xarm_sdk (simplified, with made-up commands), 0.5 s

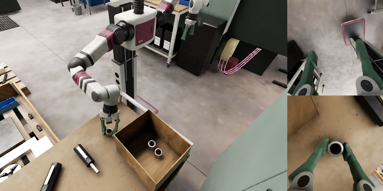R 389 -555 923, 25 -38 -89, -84 -54 0, 35. L 271 287 1099, 0 0 -100, 0 -100 0, 100. Camera 756 -742 1608, -44 52 -73, 74 68 4
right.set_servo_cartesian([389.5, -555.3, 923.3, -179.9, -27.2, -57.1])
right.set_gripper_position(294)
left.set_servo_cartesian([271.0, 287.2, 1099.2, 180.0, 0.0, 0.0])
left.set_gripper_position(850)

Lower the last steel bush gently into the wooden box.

right.set_servo_cartesian([395.0, -554.1, 1014.0, -179.8, -27.2, -56.6])
right.set_gripper_position(0)
